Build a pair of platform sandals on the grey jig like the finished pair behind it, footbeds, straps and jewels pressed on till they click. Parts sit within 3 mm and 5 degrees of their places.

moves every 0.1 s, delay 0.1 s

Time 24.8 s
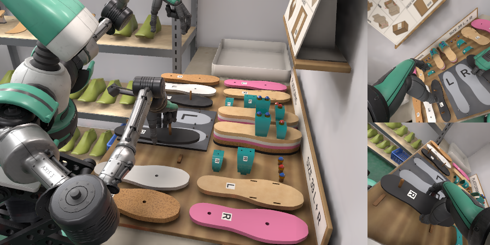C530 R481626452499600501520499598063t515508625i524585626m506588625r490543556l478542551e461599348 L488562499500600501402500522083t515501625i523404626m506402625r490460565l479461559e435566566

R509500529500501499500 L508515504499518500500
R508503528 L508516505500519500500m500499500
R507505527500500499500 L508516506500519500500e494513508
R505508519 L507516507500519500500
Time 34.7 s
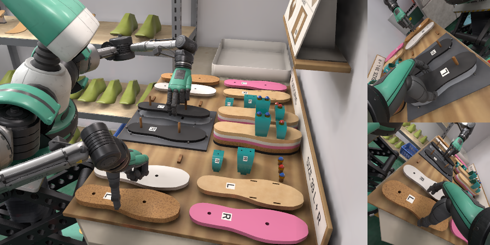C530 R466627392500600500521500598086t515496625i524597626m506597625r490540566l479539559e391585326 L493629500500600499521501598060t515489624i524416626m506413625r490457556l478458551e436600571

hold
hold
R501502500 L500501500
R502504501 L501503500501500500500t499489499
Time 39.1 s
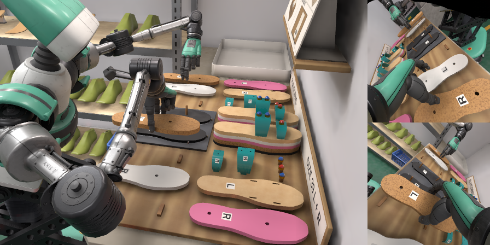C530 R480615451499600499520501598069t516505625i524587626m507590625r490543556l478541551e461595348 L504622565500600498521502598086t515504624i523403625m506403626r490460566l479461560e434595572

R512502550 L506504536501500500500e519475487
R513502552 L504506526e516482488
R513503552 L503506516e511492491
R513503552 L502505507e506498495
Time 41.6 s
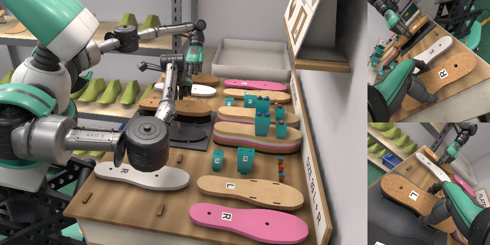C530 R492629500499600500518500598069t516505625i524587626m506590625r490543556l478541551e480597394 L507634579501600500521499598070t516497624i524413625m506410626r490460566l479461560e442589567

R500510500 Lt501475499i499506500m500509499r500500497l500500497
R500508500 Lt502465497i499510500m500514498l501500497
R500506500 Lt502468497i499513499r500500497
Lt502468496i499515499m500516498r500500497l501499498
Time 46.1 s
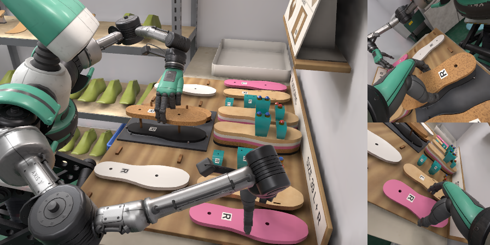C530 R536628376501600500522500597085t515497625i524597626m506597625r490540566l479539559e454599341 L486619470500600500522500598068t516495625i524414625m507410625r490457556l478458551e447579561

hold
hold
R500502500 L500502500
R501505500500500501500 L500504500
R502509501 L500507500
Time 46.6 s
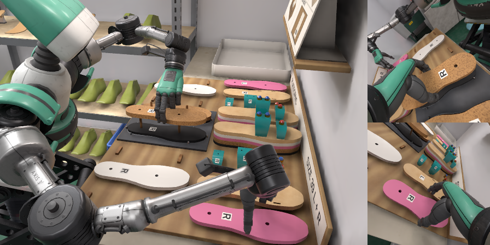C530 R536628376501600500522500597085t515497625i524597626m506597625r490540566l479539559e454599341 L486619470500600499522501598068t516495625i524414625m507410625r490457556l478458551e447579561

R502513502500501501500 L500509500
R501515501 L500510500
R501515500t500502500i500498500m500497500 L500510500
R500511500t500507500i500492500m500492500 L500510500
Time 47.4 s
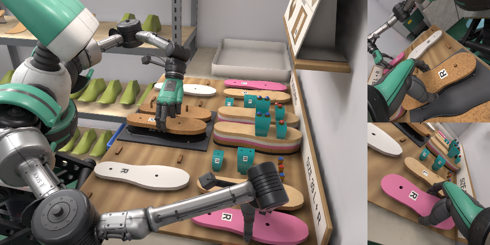C530 R537637376499600500523500597071t515502624i524587626m506590625r490540566l479539559e454602341 L486627470500600499522501598068t516495625i524414625m507410625r490457556l478458551e447583562

Rt501519500i500497500m500494499r500500498l500500498 L500510500e500501500
R499500500t502532498i499492500m500487498r500500497 L499508500
Rt502532497i499488499m500485498r500500497l501500497 L499505500
Rt501530497i499486499m500483498r500500497
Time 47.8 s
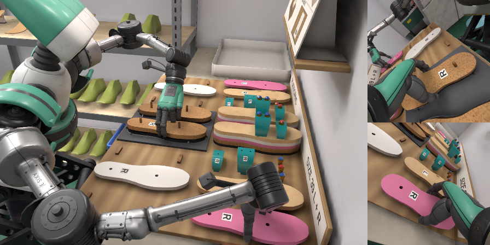C530 R536637376499600500523500597070t516504625i524587626m506590625r490540564l479539558e454602341 L486631470500600499522501598068t516495625i524414625m507410625r490457556l478458551e447583562

Rr500500497l501501497
R500500500r500500497
Rr500500497l500500498
Rr500500497l500500498
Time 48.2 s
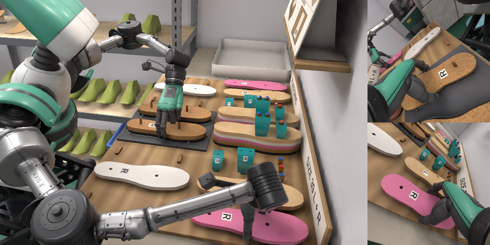C530 R536637376499600500523500597069t516504625i524587625m507590625r490540561l479540555e454602341 L486632470500600499522500598068t516495625i524414625m507410625r490457556l478458551e447584562

hold
R500499500 Lt502477498i499511499m499512498
R500494500r499501499l500501499 L500498500t501492500i500504500m500504500
R499487500 L500497500t500501500i500499500m500499500
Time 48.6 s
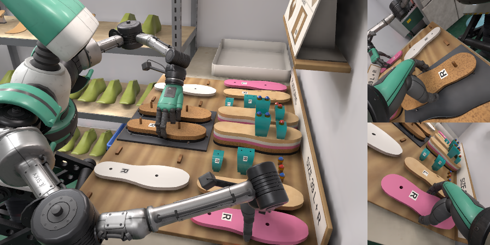C530 R536637376499600500523500597069t516504625i524586625m507590625r491540558l479540553e454602341 L486632470500600500522500598068t516495624i524414625m506410625r490457556l478458551e447584562

R498475502e501490499 L500497500t500501500i500499500m500499500
R496465506r500501499l500501499e502487500 L500497500t500501500i500498500m500498500
R490460514500499500500e500487499 L500493501t500501500i500498500m500498500
R483461523500497500500 L500486504t500505500i500493500m500495500r500501501l500501501
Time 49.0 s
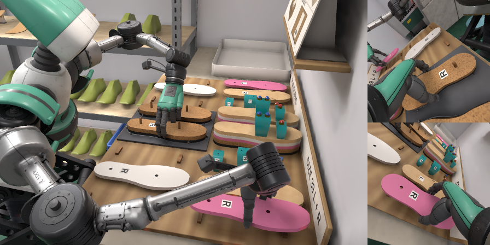C530 R535625378499600500523500597069t516504625i524586625m507590625r490541557l478541552e454599341 L486631470500600499522501598073t516498624i524411625m506408625r490457556l478458551e447584562

R477471530500495500500r500502499 L501481516500499500500t499507500i500492500m500494500r500501502l501503503
R474480536500493500500 L503477530500497500500t499505500m500496500r500502506l500501504
R472489540500492500500 L505481543500495501500m500499500r500501504l501502504e474496519
R471494542500493500500 L505486550500493501500r500501506l501501506
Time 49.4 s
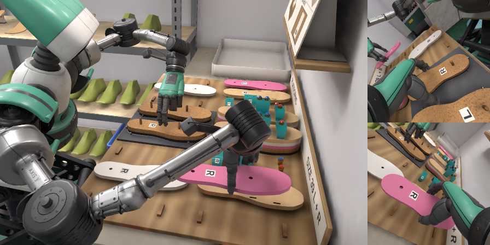C530 R526614391500600499515501599069t516504625i524586625m507590625r490543556l478542551e453596340 L487623479501600499519501598086t515504624i524403625m507402625r490459560l478460554e443582565

R470497541500494500500 L506489553500493500500t500499500r500501505l501501504
R470499541501493501500 L506491553501494500500r500501504
R471500541501492501500 L506491553501494500500l500500501
R472501540500492500500e505500504 L506491554501494501500r500500501l500500501
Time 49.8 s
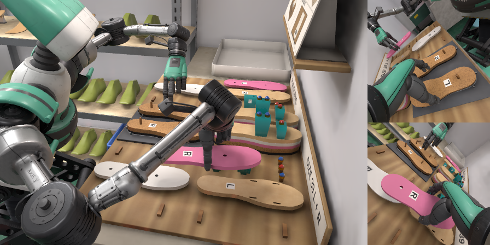C530 R513614409500600499505501600069t516504625i524586625m507590625r490543556l478542551e452596340 L489618501500600499510501600085t515503624i524403625m507403625r490460565l479461559e430584573

R475502535500494500500e504499503 L506490554501494500500
R480504528501496500500 L506490553501493500500
R487507518 L505494549501493500500
R493507510 L505498543501494500500
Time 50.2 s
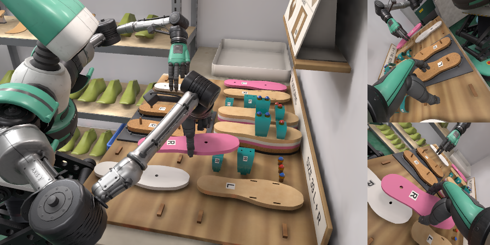C530 R503615422500600499497501600069t516504625i524586625m507590625r490543556l478542551e454597341 L491614524500600499500501600085t515503624i524403625m507403625r490460566l479461559e421586577

R497505504 L503503529
L501506515
L500505506
L500502502
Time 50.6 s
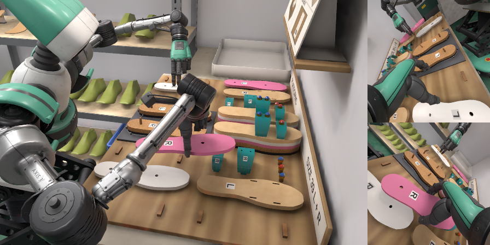C530 R502617424500600500497500600069t516504625i524586625m507590625r490543556l478542551e454598342 L492616535501600499496501600085t515503624i524403625m507403625r490460566l479461559e417587579

hold
L500500499
hold
hold
B501502497
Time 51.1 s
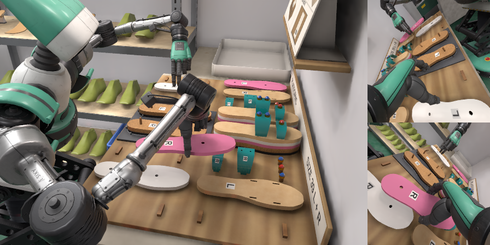C530 R502617424500600500497500600069t516504625i524586625m507590625r490543556l478542551e454598342 L493616535501600500496500600085t515503624i524403625m507403625r490460566l479461559e417587579

B502509486
B505520471
B507530456
B510538445
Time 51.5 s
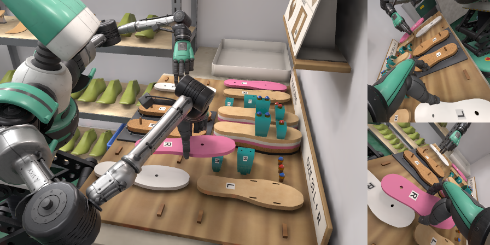C530 R501617422500600500501500600069t516504625i524586625m507590625r490543556l478542551e451598342 L496616533501600500500500600085t515503624i524403625m507403625r490460566l479461559e423587581

B512544436
B514548429
B514550426
B514549426
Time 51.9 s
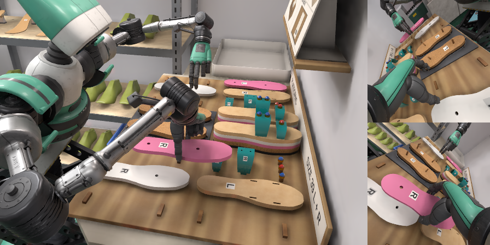C530 R498617419500600500519500598069t516504625i524586625m507590625r490543556l478542551e434598349 L514616529501600500518500598085t515503624i524403625m507403625r490460566l479461559e449587588

B513546431
B512541439
B510534449
B507525462
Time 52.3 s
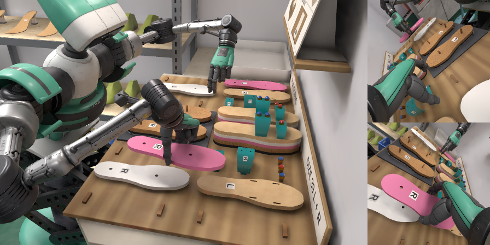C530 R494617415500600500539500592069t516504625i524586625m507590625r490543556l478542551e417598359 L532616519500600499538500593085t515503624i524403625m507403625r490460566l479461559e481587590

B503515477
L498498499500500500500
R498499499500500500500
hold
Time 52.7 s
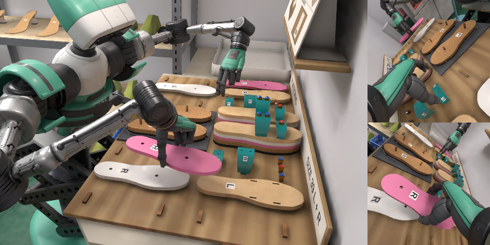C530 R492617413500600500546500589069t516504625i524586625m507590625r490543556l478542551e411598364 L538616514500600499545501589085t515503624i524403625m507403625r490460566l479461559e493587589

hold
hold
hold
hold
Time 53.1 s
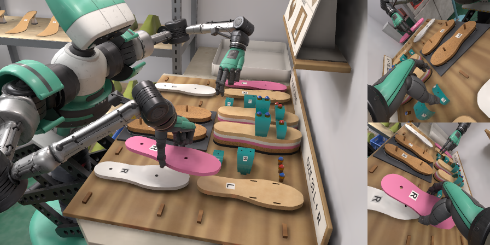C530 R492617413499600500546500589069t516504625i524586625m507590625r490543556l478542551e411598363 L537616514500600499545501589085t515503624i524403625m507403625r490460566l479461559e492587589

R499499500
L500500500
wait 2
R499497503 L501497502
R499493508 L504493506
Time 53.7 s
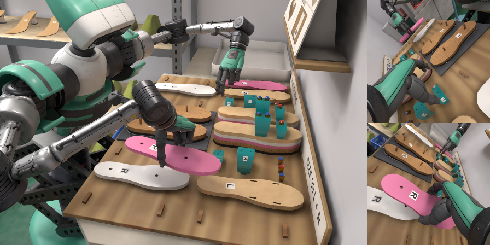C530 R492617413499600500545500589069t516504625i524586625m507590625r490543556l478542551e411598363 L537616514500600499545501589085t515503624i524403625m507403625r490460566l479461559e492587589

R498492521500498500500 L511494515500499500500
R496495536500496500500 L520498526500497500500
R495499548500494500500 L527503536500494500500
R494501553500493500500 L531505540500493500500
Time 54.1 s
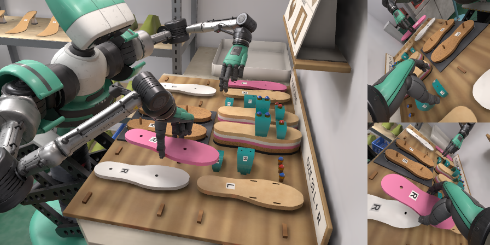C530 R491615421499600500543500590069t516504625i524586625m507590625r490543556l478542551e415597364 L542614520500600499543501590085t515503624i524403625m507403625r490460566l479461559e492587589

R494503555500492500500e527499509 L532507542501493500500
R494504555500493499500 L532508541501494500500
R494505555501493499500 L532509541501494500500
R493506555501492500500 L532509541501494499500
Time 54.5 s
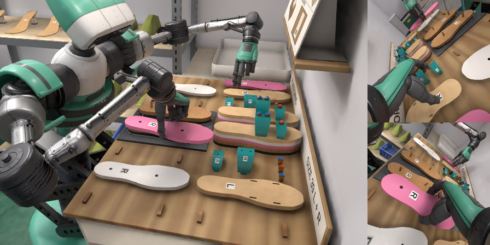C530 R488616444500600499533501594069t516504625i524586625m507590625r490543556l478542551e426597368 L555617538499600499534501594085t515503624i524403625m507403625r490460566l479461559e492588589

R494506550501493500500 L532509541501494499500e512496487
R495508542500495500500 L532509541501493499500e517494482
R497509530500497499500 L529509536501494500500
R498510518 L524511530501495500500
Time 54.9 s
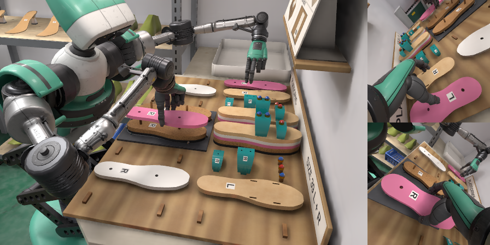C530 R486619465500600499524501597069t516504625i524586625m507590625r490543556l478542551e439598376 L569621555500600499525501597085t515503624i524403625m507403625r490460566l479461559e498587584

R499507508 L517511520
R499503502501500500500 L510510511
L505507505
hold
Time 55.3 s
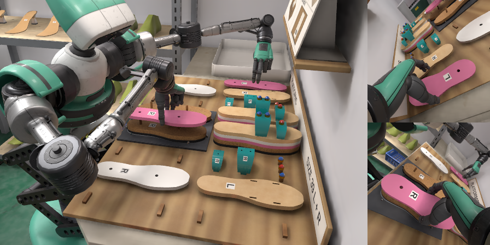C530 R485622470500600500523500597069t516504625i524586625m507590625r490543556l478542551e442599378 L576626565499600499520501598085t515503624i524403625m507403625r490460566l479461559e505587573

L500500500
hold
hold
R500501501499499500500e500496500 L500501499
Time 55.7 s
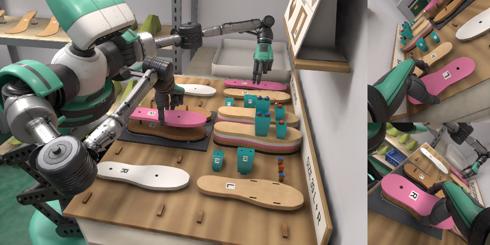C530 R485622470500600500523500597069t516504625i524586625m507590625r490543556l478542551e442600378 L577627565500600499520501598085t515503624i524403625m507403625r490460566l479461559e506587572

R500503502 L499504499501500499500
R500506502499500499500 L499508499501501499500
R500509501 L498512499
R500509500 L499513499
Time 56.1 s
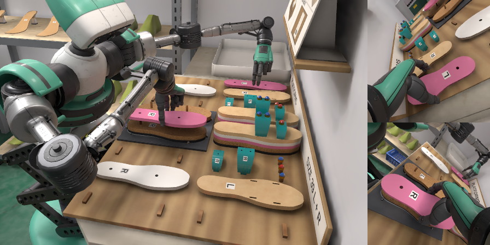C530 R485623471500600499522501598069t516504625i524586625m507590625r490543556l478542551e442599378 L576629565500600501521499598085t515503624i524403625m507403625r490460566l479461559e505588574

R500509500 L499513500t500497500i500503500m500503500
R499509500 L500509500t500492500i500508500m500508500
R499509500 L500505500500500499500t500488500i500512500m500512500
R500508500 L500502500t500489500i500512500m500512500
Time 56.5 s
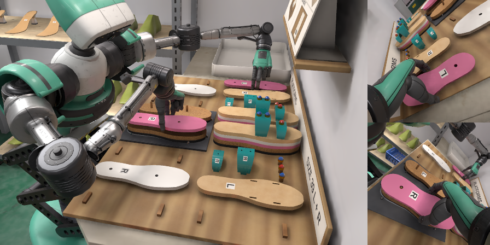C530 R485627471501600499522501598069t516504625i524586625m507590625r490543556l478542551e441601378 L576634565500600501521499598078t515500625i524407625m506406625r490460566l479461559e504590575

R500506500 Lt500501500i500512500m500499500
Lt500489500i499503500m500504499r500500499l500500499
Lt501476499i499506500m500509499r500500497l501500498
Lt502465496i499510499m499514498l501499497
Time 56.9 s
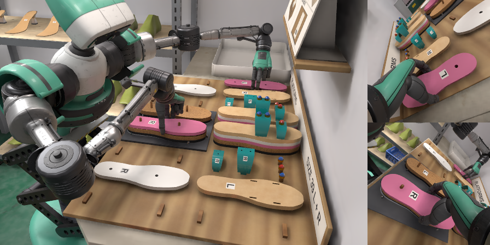C530 R485630471501600499522501598069t516504625i524586625m507590625r490543556l478542551e441602377 L577635565501600501521499598071t515499624i524415626m507410625r490460566l478461559e504590575

Lt502468497i499512499r500500497
Lt502468496i499515499m499516498r500500497l501500497
Lm500517498r500500497l500500498
Lr500500497l500500498
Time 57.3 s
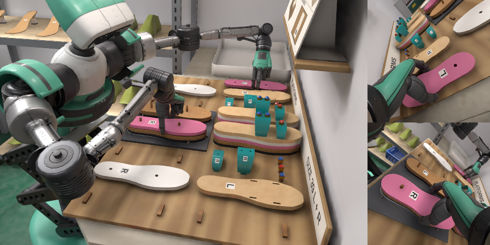C530 R485630471501600499522501598069t516504625i524586625m507590625r490543556l478542551e441602377 L577635565501600501521499598068t515495624i524414625m506410625r490460562l479460556e504590575

Lr500500497l500500498
Rt500522499i499490500m499488499
Rt500508500i500497500m500496500 L500495500r500499498l500499498
R500499500t500499500i500501500m500501500 L500490500
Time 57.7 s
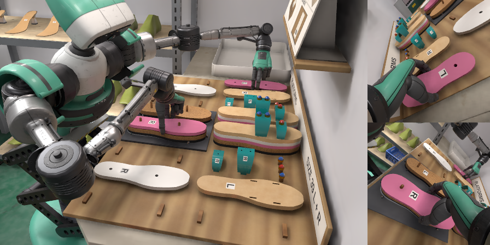C530 R485630471501600499522501598069t515504625i524586625m506590625r490543556l478542551e441602377 L577635565501600501521499598068t515495624i524414625m507410625r490460558l479460553e504590575

Rt500499500i500501500 L500480500
R499498500t500499500i500502500m500502500 L499472500r499499499l500499499
R499495500t500499500i500502500m500502500 L499467499
R499490500t500495500i500507500m500505500r500499501l500499501 L500466500
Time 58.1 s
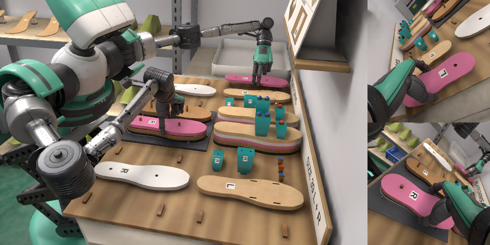C530 R485630471501600499522501598074t515502625i524588625m506592626r490543556l478542551e441602378 L577627565501600500521499598068t515495624i524414625m507410625r490459557l478459552e504587574

R500483500i500508500r500499502l500499504 L500466500r500499499
R500478500r500498506l500499503 L500469500
R500480500r500499504l501499505 L500478499
R499486500l501499504 L500486499
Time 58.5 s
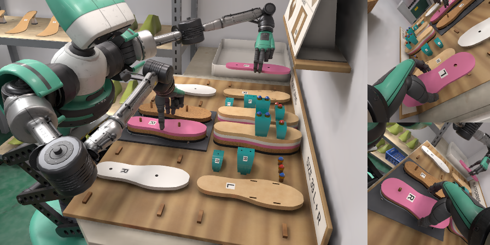C530 R485623471501600499522501597085t515497625i524597626m507597626r490541559l478540554e442599378 L576614565501600500521499598068t515495624i524414625m507410625r490458556l478459551e507581568

R499493500r500500502l501499504 L500493500
hold
Rr500500502
Rr500500502l500500501
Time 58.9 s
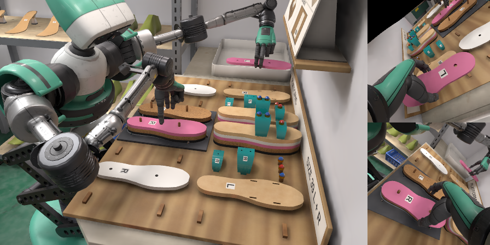C530 R485620471501600499522501598085t515496625i524597625m507597626r490541563l479539559e442598378 L576610565501600500521499598068t515495624i524414625m507410625r490458556l478459551e509578563

Rr500500502 B500499501
Rr500500502 L499499500 B502490510
R500499500 Le501498496 B506477524
B509466535
B508465535
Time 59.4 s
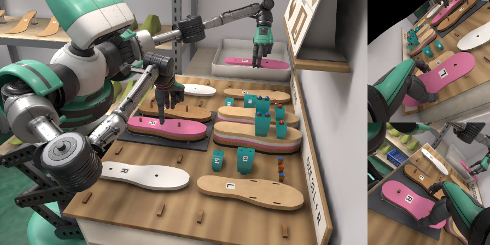C530 R485620470501600498519501598085t515496625i524597625m507597626r490541565l479539559e445598376 L573610567501600500518500598068t515495624i524414625m507410625r490458556l478459551e506578563

L500498498 B505475524
hold
hold
hold
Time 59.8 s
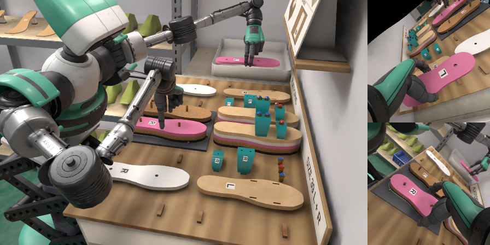C530 R485620464501600499512500599085t515496625i524597625m507597626r490541566l479539560e452598369 L566609567501600501511499599068t515495624i524414625m507410625r490458556l478459551e499578559

hold
hold
hold
hold
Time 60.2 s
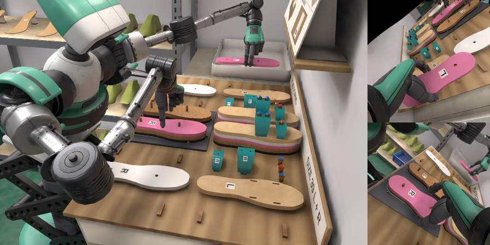C530 R485620466501600499512501599085t515496625i524597625m507597626r490541566l479539560e452598370 L566610569501600501511499599068t515495624i524414625m507410625r490458556l478459551e499578560

hold
hold
hold
R498496496 L497496497
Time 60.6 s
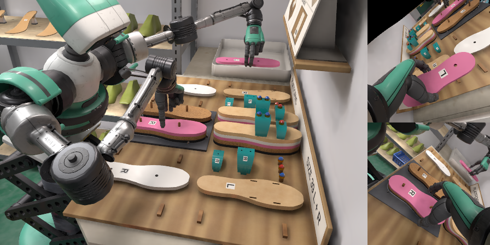C530 R485620466501600499512501599085t515496625i524597625m507597626r490541566l479539560e452598369 L566610569501600501511499599068t515495624i524414625m507410625r490458556l478459551e499578560

R497493492 L493493494
R495495485 L486493489
R493498478500501500500 L481495483
R492501473 L477498479499501500500
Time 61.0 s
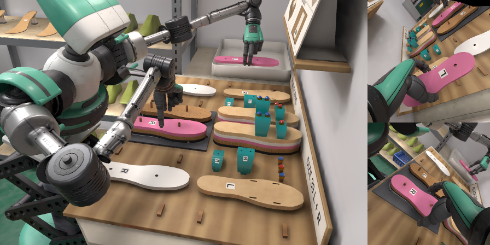C530 R484618462501600499512501599085t515497625i524597625m507597626r490541566l479539560e450598367 L563608566501600501511499599068t515495624i524414625m507410625r490458556l478459551e493581570

R490503465500502500500 L471500473
R488506457500503501500 L464502467499501500500
R486507452500503501500e451502474 L459503464499502500500
R486508450500502501500e447499476 L458504463
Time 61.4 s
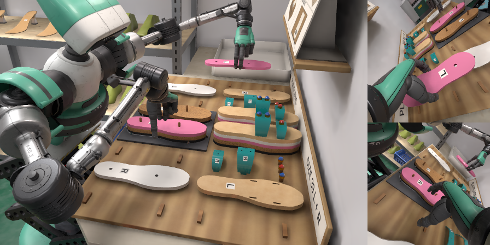C530 R480619448501600499515500599085t515497625i524597625m507597626r490541566l479539560e436600358 L552608555501600501512499599068t515495624i524414625m507410625r490458556l478459551e480586584

R486509451500502500500 L459505463499501501500
R487511453500503501500 L460506463499501501500
R489511460 L461505463499502501500
R491511467 L460504463
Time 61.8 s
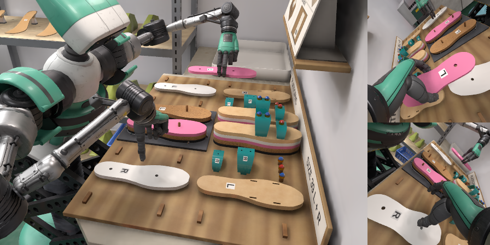C530 R475623427500600500519500598085t515497625i524597625m507597626r490541566l479539560e414600349 L535610539502600501514498599068t515495624i524414625m507410625r490458556l478459551e469589591

R494511478 L460504463499501501500
R496510487500501500500 L460505464499501501500
R498506495 L460505464499502501500
R499502499 L460505463
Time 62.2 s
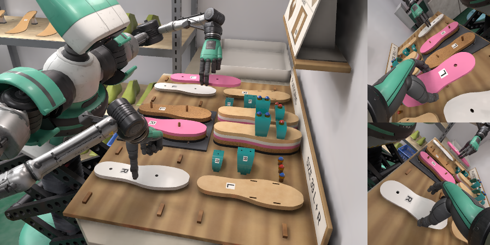C530 R472628417500600501520499598085t515497625i524597625m507597626r490541566l479539560e402598348 L518612524501600501516499599068t515495624i524414625m507410625r490458556l478459551e462590594

L461505463499501501500
R500500500 L462506464499502501500
L466507469
L472508474
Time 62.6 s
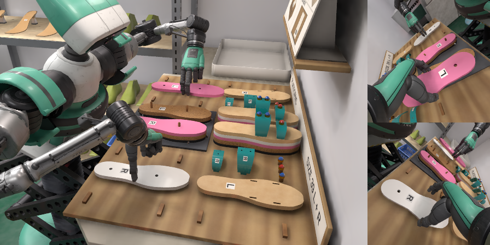C530 R472629417500600500521500598085t515497625i524597625m507597626r490541566l479539560e401598348 L501615509500600501519499598068t515495624i524414625m507410625r490458556l478459551e461590595

L481509482
L489509490
L495506496
L498502499499500500500
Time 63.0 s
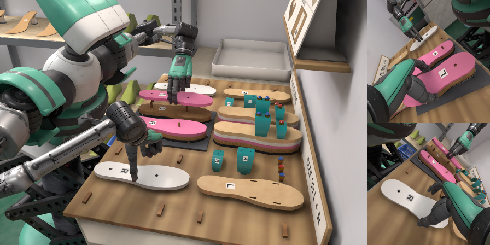C530 R472629416500600500521500598085t515497625i524597625m507597626r490541566l479539560e401598348 L493619500500600501519499598068t515495624i524414625m507410625r490458556l478459551e462590594

hold
hold
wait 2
Lt500469496r500499500
L501500500
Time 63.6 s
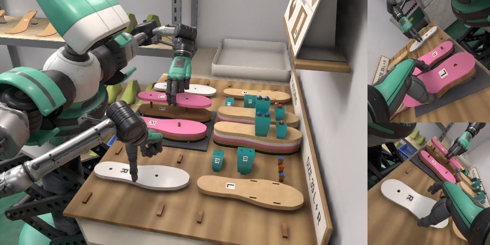C530 R472629417500600500521500598085t515497625i524597625m507597626r490541566l479539560e401598348 L492620500500600500519500598068t515495624i524414625m507410625r490458556l478459551e461590595

hold
hold
hold
R500502500 L500502500
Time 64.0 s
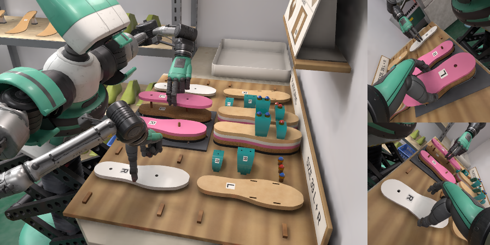C530 R472629417500600500521500598085t515497625i524597625m507597626r490541566l479539560e401598348 L493620500500600500519500598068t514495624i524414625m507410625r490457556l478459551e461590595

R500504500 L500505499501501499500
R500508500 L499508499t502469496
R500511500500499501500 L499509499501501499500
R499513500 L499510499
